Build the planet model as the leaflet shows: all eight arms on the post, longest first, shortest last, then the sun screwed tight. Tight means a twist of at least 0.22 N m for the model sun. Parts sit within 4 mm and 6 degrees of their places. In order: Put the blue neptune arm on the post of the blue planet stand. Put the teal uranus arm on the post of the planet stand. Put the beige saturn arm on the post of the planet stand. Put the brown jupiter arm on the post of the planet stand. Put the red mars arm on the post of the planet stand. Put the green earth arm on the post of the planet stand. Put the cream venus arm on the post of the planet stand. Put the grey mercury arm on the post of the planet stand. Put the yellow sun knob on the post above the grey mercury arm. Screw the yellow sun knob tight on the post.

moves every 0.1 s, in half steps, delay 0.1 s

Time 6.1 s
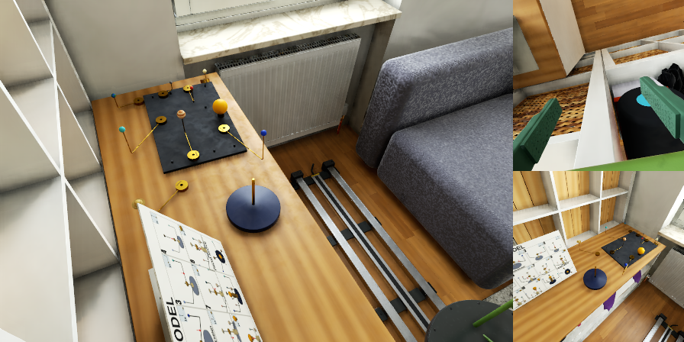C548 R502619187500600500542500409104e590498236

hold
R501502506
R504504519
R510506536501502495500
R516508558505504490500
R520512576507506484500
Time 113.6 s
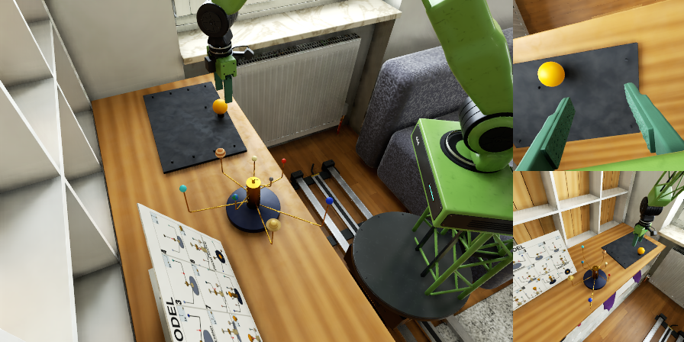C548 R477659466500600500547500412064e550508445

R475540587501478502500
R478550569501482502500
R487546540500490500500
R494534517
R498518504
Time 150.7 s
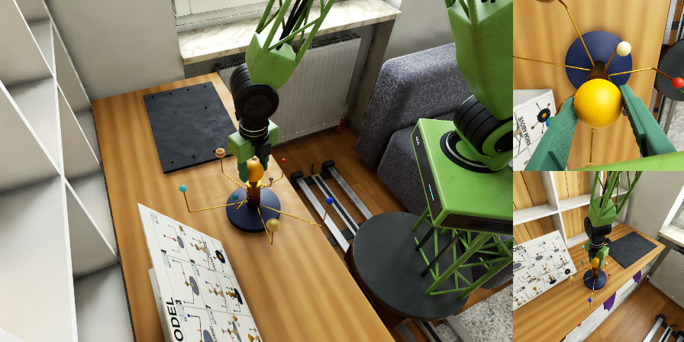C548 R501662385500600499583500555052e559499396

R499500503500578500500
R499500503500578500500
R501500502500580500500
R501500502500580500500
R501500502500580500500
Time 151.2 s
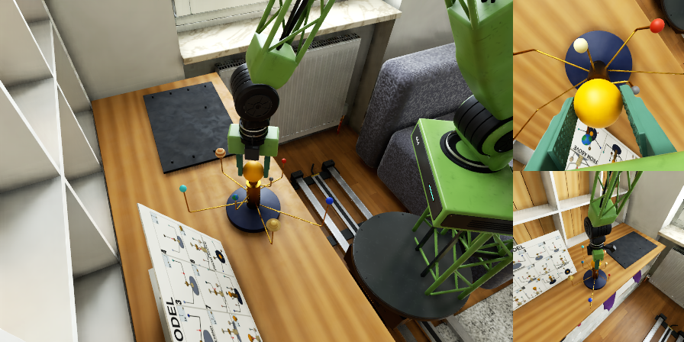C548 R501662385500600500599500483052e559499396

R501500502500580500500
R501500502500580500500
R501500502500578500500
R501500502500578500500
R501500502499580498500
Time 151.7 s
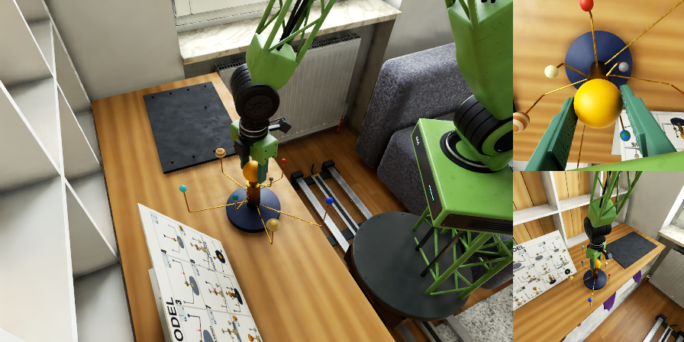C548 R501662385499600500566500425052e559499396

R501500502499580498500
R501500502499580498500
R501500502499580498500
R501500502500580500500
R501500502500578500500
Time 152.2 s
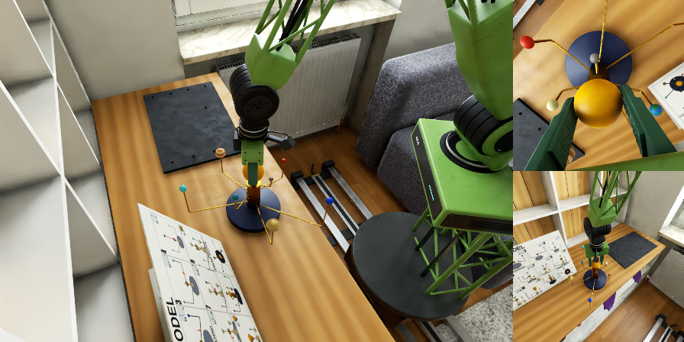C548 R501662386500600500489500401052e559499396

R501500502500578500500
R501500502500580500500
R501500502500580500500
R501500502500580500500
R501500502500580500500
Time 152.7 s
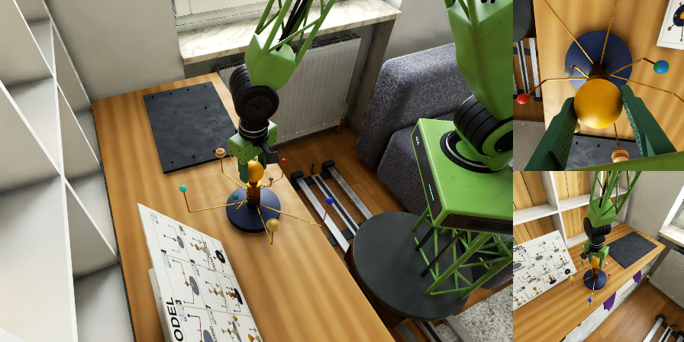C548 R501662386500600501424500435052e559499396

R500500500500580500500
R500500500500578500500
R500500500500578500500
R500500500500580500500
R500500500500580500500
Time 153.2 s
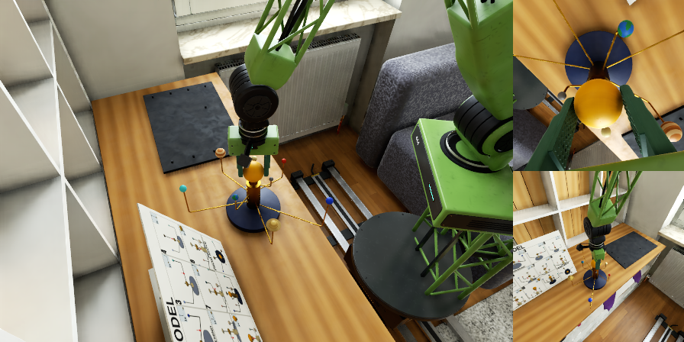C548 R501662386500600500400500505052e559499396

R500500500500580500500
R500500500500580500500
R500500500500578500500
R500500500500578500500
R500500500500580500500
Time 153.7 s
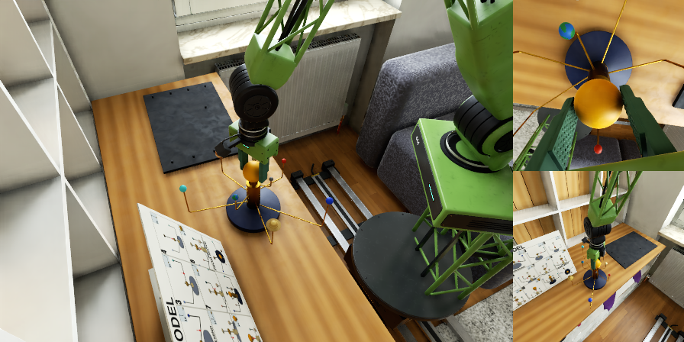C548 R501662386501600500430500572052e559499396

R500500500500570500500
R500500500500540500500
hold
hold
R500500500500500500515
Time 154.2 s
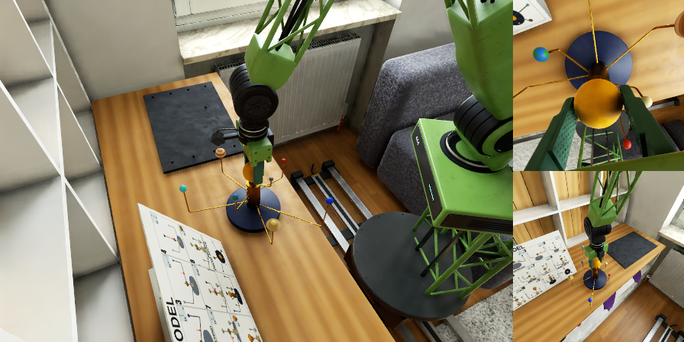C548 R501662386501600500465500594052e559499396

R500500500500500500508
hold
hold
R500500500500498500500
R500500500500474500500
R500500500500442500500
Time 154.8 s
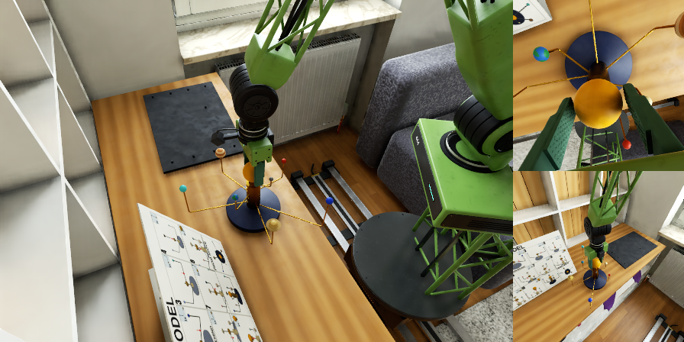C548 R501662386501600500464500593061e559499396

R500500500500424500500
R500500500500418500500
R500500500500418500500
R500500500500418500500
R500500500500418500500
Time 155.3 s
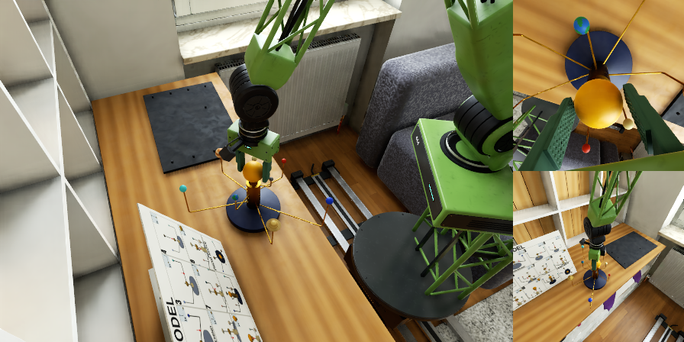C548 R501662386500600500410500544061e559499396

R500500500500418500500
R500500500500418500500
R500500500500418500500
R500500500500418500500
R500500500500418500500
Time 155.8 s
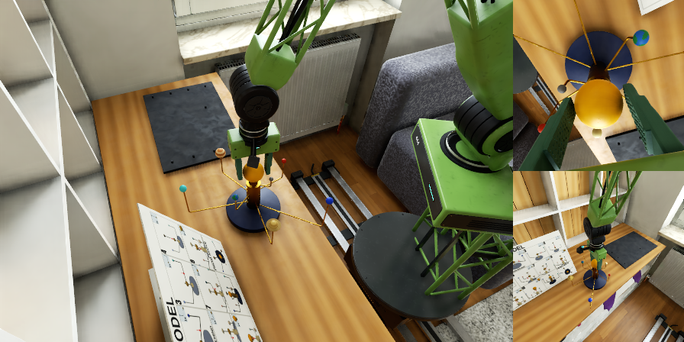C548 R501662386500600501403500475061e559499396

R498500501500418500500
R498500501500418500500
R501500502500418500500
R503500501500418500500
R500500500500418500500
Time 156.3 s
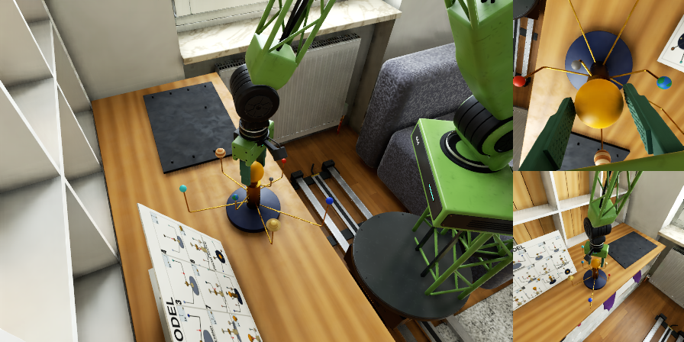C548 R501662386500600500456500410061e559499396

R499500498500418500500
R500500500500420500500
R500500500500420500500
R500500500500418500500
R500500500500418500500
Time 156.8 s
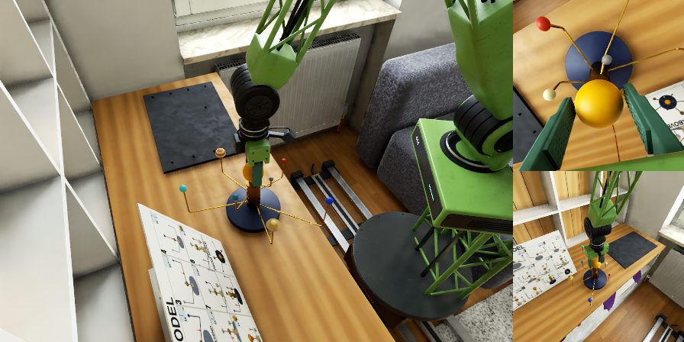C548 R501662386500600500531500405061e559499396

R500500500500418500500
R500500500500418500500
R500500500500418500500
R500500500500418500500
R500500500500418500500
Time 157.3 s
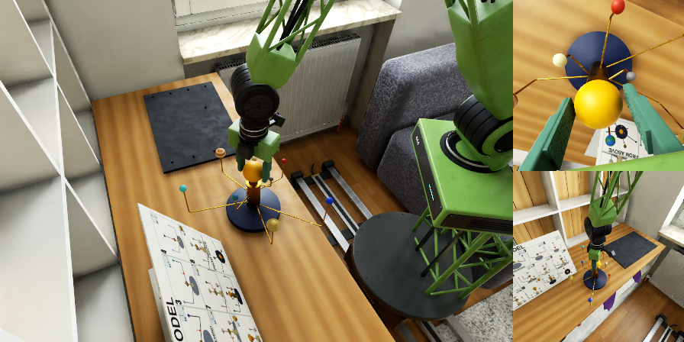C548 R501662386500600500589500455061e559499396

R500500500500418500500
R500500500500418500500
R500500500500418500500
R500500500501418502500
R500500500501428502500
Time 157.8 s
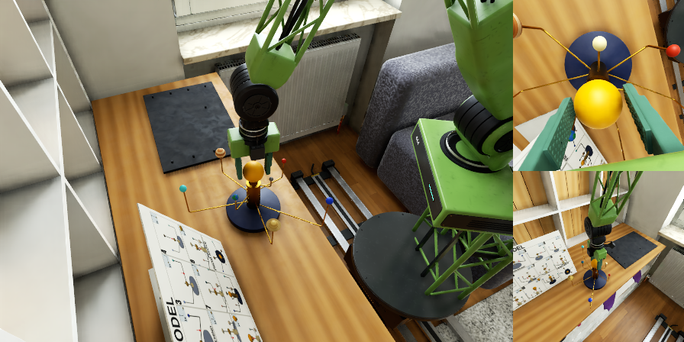C548 R501662386500600499597500523061e559499396

R500500500500460500500
hold
hold
R500500500500500500500
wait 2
R500500500500500500460
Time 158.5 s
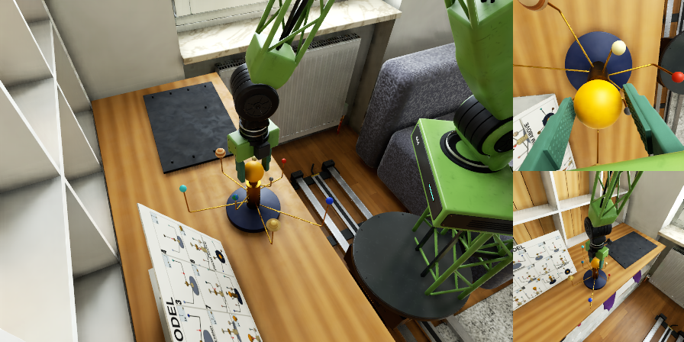C548 R501662386500600500584500554061e559499396

R500500500500500500460
R500500500500500500460
R500500500500500500460
R500500500500500500490
R500500500500500500490
R500500500500510500490
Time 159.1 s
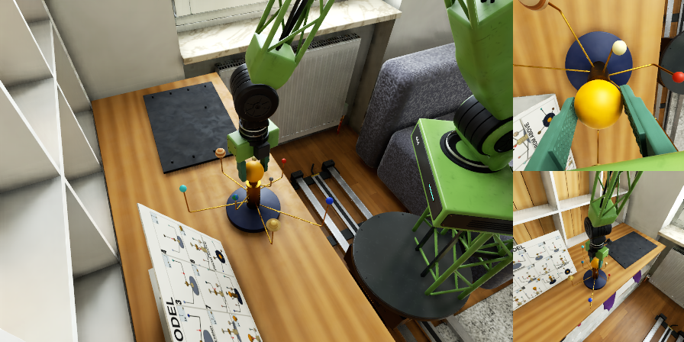C548 R501662386500600500584500554053e559499396

R500500500500542500500
R500500500500570500500
R500500500500580500500
R500500500500582500500
R500500500500582500500
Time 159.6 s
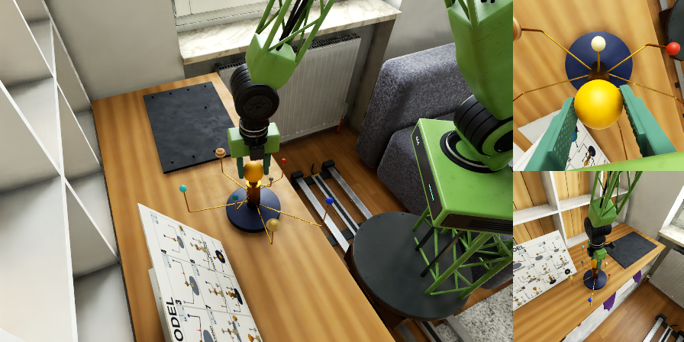C548 R501662386500600500598500520052e559499396

R500500500500580500500
R500500500500578500500
R500500500500578500500
R500500500500580500500
R500500500500580500500
